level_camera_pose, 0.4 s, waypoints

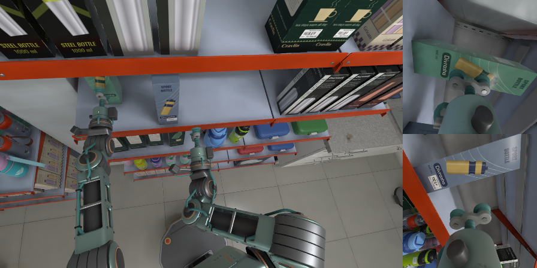R 59 630 246, -14 -1 99, 0 -100 -1, 40. L -260 633 370, -13 0 99, -1 -100 0, 0. Camera 760, 12 93 35, 99 -13 0
R515657311486499599500400499040 L435658343487500599499400500000

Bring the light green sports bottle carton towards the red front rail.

R515657311485499599500400499040 L434658349487500599499400500000
